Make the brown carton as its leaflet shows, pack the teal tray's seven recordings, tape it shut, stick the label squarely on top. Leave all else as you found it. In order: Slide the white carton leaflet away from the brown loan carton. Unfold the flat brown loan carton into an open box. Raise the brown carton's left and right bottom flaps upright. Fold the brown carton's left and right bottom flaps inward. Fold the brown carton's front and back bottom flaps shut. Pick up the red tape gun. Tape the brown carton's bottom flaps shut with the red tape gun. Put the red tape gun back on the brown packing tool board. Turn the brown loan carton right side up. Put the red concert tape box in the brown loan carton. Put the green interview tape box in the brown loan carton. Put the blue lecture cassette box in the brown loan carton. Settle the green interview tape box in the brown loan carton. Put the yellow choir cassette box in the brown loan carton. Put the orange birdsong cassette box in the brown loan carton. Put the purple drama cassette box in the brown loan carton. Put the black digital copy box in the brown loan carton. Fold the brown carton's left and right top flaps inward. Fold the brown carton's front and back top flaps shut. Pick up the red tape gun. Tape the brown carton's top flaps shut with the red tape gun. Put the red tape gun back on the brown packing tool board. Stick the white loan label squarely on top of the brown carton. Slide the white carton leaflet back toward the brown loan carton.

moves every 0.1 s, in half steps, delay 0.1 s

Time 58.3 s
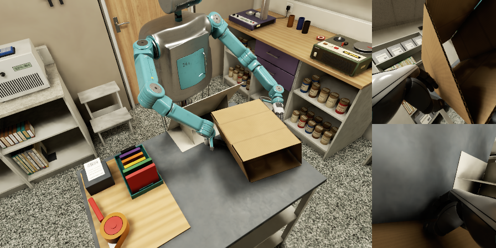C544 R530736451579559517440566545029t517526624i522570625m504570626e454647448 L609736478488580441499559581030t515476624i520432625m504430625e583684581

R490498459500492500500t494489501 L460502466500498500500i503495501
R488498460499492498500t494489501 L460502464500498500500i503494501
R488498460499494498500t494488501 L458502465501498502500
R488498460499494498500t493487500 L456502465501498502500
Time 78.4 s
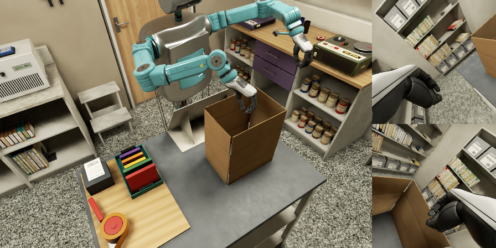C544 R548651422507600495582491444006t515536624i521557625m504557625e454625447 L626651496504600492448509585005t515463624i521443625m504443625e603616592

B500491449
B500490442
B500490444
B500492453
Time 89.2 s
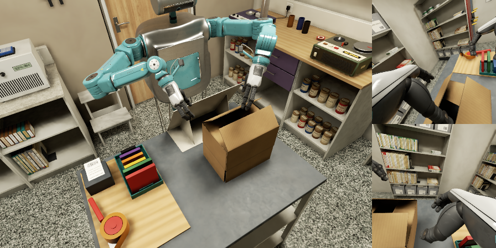C544 R492657431552585504502503400060t515509625i522584625m504584625e397637457 L549649437472596499513505599096t515512623i521395624m504394625e585619530

R404512464506538506500 L467488487500484515500
R404516464504538507500 L467486487500486515500
R404524464504538507500 L467488489500486515500
R405530464506538506500 L469488488499484517500
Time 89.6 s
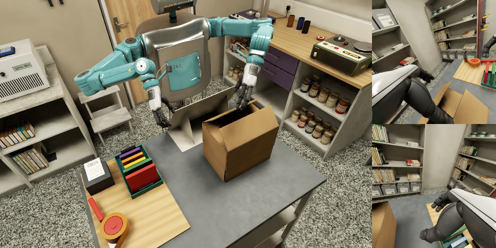C544 R472659423549587494475507403060t515509625i522584625m504584625e386636462 L542646434462592495502506600096t515512623i521396625m504394625e583618528

R405534464506538506500e456496528 L469488486499484517500
R405538464506538506500 L467488487500484515500
R405540464504538505500 L465488488500486515500e491488497
R405540464504538505500 L467486489500486515500
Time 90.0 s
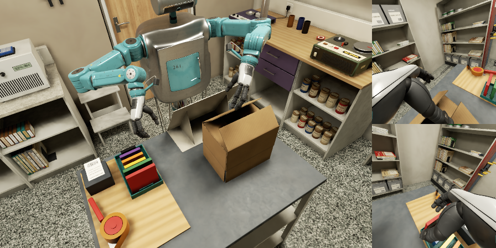C544 R452667415542589485450509414060t515509625i522584625m504584625e377636468 L535643431453588490490505599096t515512623i521396625m504394625e581618527

R405540464506538506500 L467486489500484515500
R405540464506538506500 L467488489500484515500
R407540463506536506500 L467490487500486515500
R407540463504538507500 L467488487500486515500
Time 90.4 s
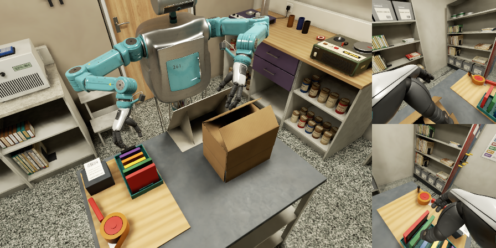C544 R431675408534592478428510431060t515509625i522584625m504584625e372637473 L528641429445582485478503598096t515512623i521396625m504394625e579615526

R407540463504538507500 L467486489501484516500
R410538467504536505500 L467488489500484515500
R439524479503524503500 L479492492499490511500
R476510490
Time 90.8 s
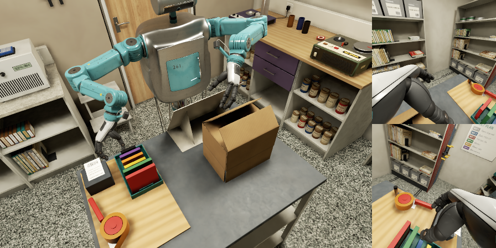C544 R412683401524594474413509452060t515509625i522584625m504584625e370638475 L521638426439576479468500595096t515512623i521396625m504394625e576614524

hold
hold
hold
hold
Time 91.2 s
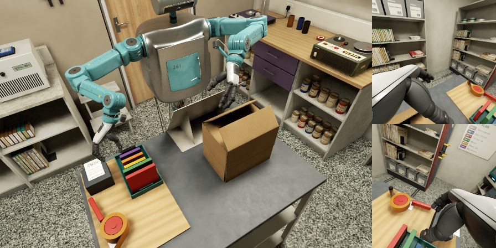C544 R411684400523594474412509454060t515509625i522584625m504584625e370638475 L521638426438575479468500595096t515512623i521396625m504394625e576614524

R500500500
B500499501
B499493504
B498482511
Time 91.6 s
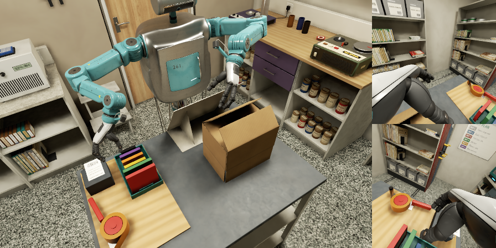C544 R412683400523594474412509453060t515509625i522584625m504584625e370638475 L521638426438575478467500595096t515512623i521396625m504394625e576614524

B498469518
B497458525
B497449530
B496442535
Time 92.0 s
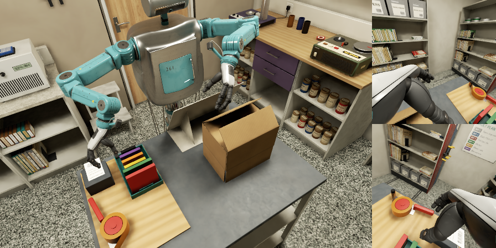C544 R408684391525594475415509448060t515509625i522584625m504584625e363638465 L515638423439575475462500592096t515512623i521396625m504394625e567614524

B496438537
B496436539
B497437538
B497439537
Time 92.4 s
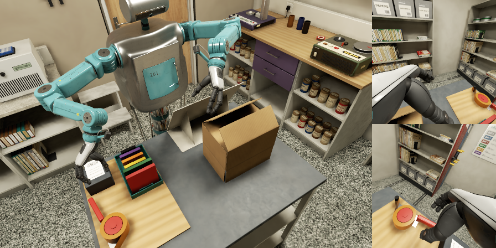C544 R403684373527594478422509439060t515509625i522584625m504584625e350638442 L506638418443575468451500587096t515512623i521396625m504394625e546614524

B497444533
B497452529
L501500502 B497462523
B498473517
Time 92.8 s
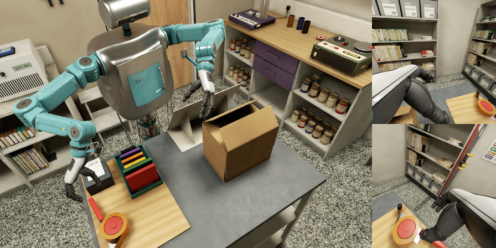C544 R400684357529594481428509431060t515509625i522584625m504584625e341638420 L498638412446575463443500582096t515512623i521396625m504394625e527614521

B499484510
hold
hold
hold
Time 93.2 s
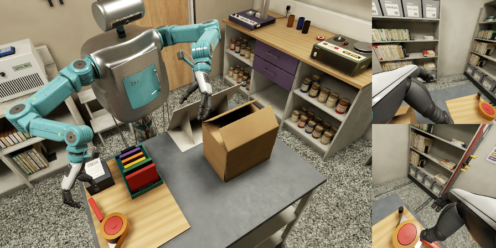C544 R400684353530594482430509430060t515509625i522584625m504584625e339638413 L497638410447575461441500581096t515512623i521396625m504394625e521614520

hold
hold
hold
hold
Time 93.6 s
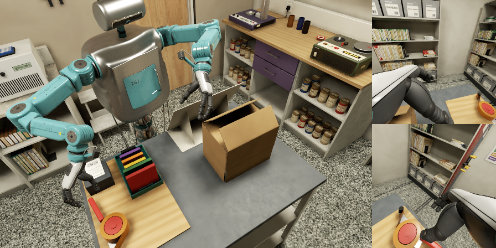C544 R401684354530594482430509430060t515509625i522584625m504584625e339638413 L497638411447575461441500581096t515512623i521396625m504394625e522614520

hold
Ri500501500
Rt500491500i500512498m500506499
Rt499476497i500528493m500519497
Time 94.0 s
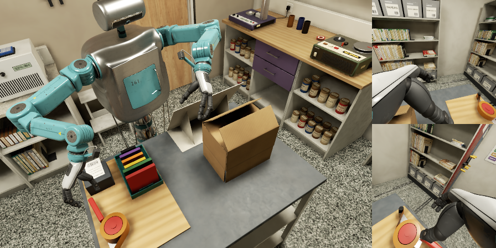C544 R401684354530594482430509430061t515509625i522585625m504585625e339638413 L497638411447575461441500581096t515512623i521396625m504394625e521614520

Rt499464489i499533488m500531491
Rt499467484i499529486m500536485
Rt499478486i500520488m500525488
Rt501489490m501515491
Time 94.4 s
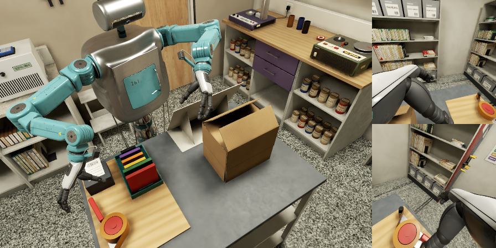C544 R401684354530594482430509430096t514472614i521622612m504621614e339638413 L497638411447575461441500581096t515512623i521396625m504394625e521614520

hold
Rm500503498
Rt501499499
hold
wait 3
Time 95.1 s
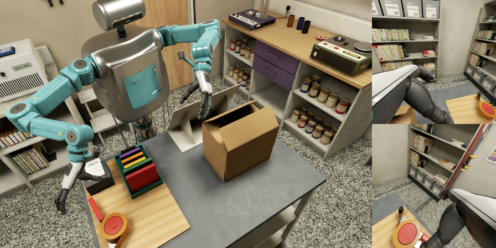C544 R401684354530594482430509430096t515463606i521630607m504630608e339638413 L497638411447575461441500581096t515512623i521396625m504394625e521614520

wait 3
R502506499t500501500i500498501m500499500
R507538496t500506506i500494505m500494506
R515574493t500511509i500492506m500489509
R518594490t500508508i500499501m500499501
R520596490t500509505i500493504m500497500
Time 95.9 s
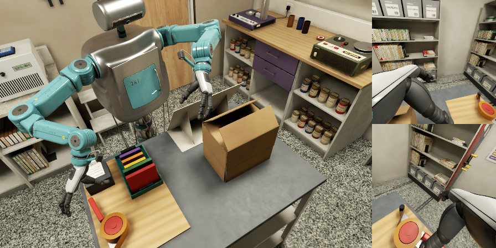C544 R402691353530594482430509430096t515469611i521625611m504625614e340640412 L497638411447575461441500581096t515512623i521396625m504394625e521614520

R520594490t500499499i500496504m500496503
R519588492t500499499i500496504m500496504
R511556497i500498502m500497503
R504522499t500501501
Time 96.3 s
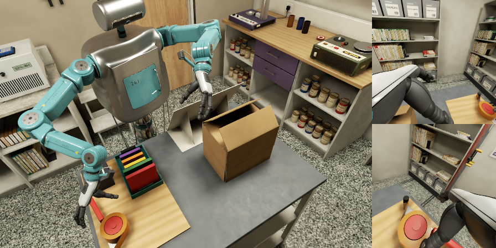C544 R406710351530594482430509430096t515473614i521620616m504621616e347648410 L497638411447575461441500581096t515512623i521396625m504394625e521614520

Rt500503502i500495502m500497501
Rt500514506i500489504m500493502
Rt500501500i500501499m500501500
R505518496t500497498i500505498m500503499
